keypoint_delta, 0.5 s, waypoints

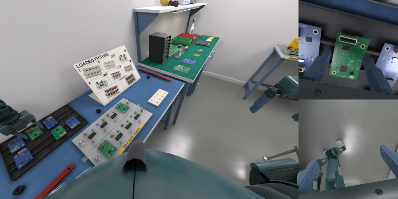R 420 267 199, 0 100 0, 96 -1 -29, 110. L -633 512 254, 0 100 -1, 56 0 83, 61. Base. Camera 536, 0 72 70, 100 0 0

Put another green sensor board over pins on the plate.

R500500500500500500500500500 L501505500487501484508500516 B500500500
